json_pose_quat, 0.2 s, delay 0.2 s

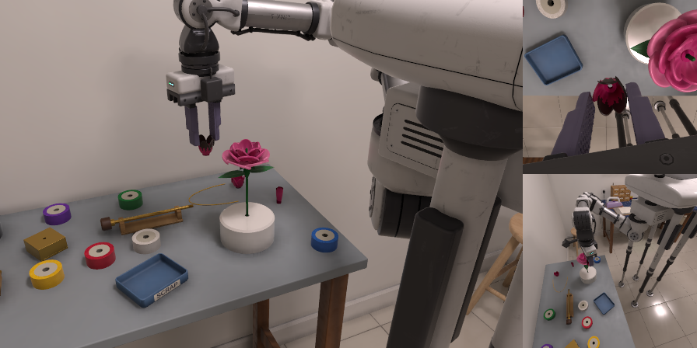R 620 92 272, -1 0 -100, -3 -100 0, 32. Base. Camera -34 492 588, 69 -56 -46, -63 -78 1
{"arm": {"position": [0.620, 0.092, 0.272], "rotation": [0.002, 1.000, -0.014, -0.003], "gripper": 0.032}, "base": [0.000, 0.000, 0.000]}

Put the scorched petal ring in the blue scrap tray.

{"arm": {"position": [0.619, 0.158, 0.198], "rotation": [0.001, 0.997, -0.080, -0.002]}}
